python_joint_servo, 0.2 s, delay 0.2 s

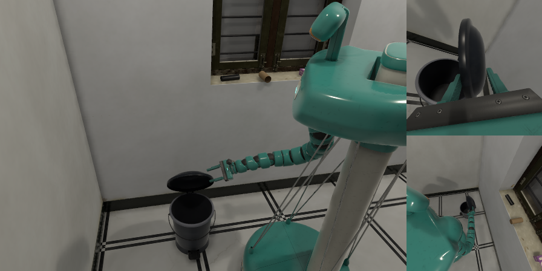R joints -26 -6 18 25 45 -4 131, 557 -23 467, 76 55 -35, 64 -53 56, 55. Torso joints 425. Camera -69 1003 1457, 47 -71 -52, -83 -56 1
arm.servo_j([-0.461, -0.108, 0.309, 0.444, 0.786, -0.070, 2.293])
arm.gripper.move(0.055)
torso.move(0.425)

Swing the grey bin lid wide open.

arm.servo_j([-0.338, -0.083, 0.388, 0.459, 0.956, -0.146, 2.494])
torso.move(0.424)
